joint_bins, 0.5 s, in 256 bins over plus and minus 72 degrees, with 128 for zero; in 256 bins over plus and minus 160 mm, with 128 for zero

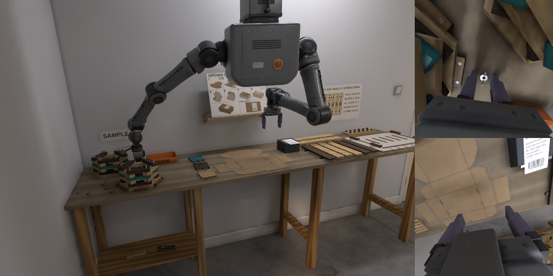R joints -25 8 -15 134 2 -108 15, 263 -184 230, 0 0 -100, 0 -100 0, 94. L joints 27 57 -68 34 -45 10 -15, 291 671 16, 0 0 -100, 98 19 0, 32. Torso joints 771. Base. Camera -1219 447 620, 95 -14 -28, -15 -99 -5

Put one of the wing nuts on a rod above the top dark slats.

128 128 128 128 128 128 128 255 129 126 127 125 128 129 127 19 128 128 128 128
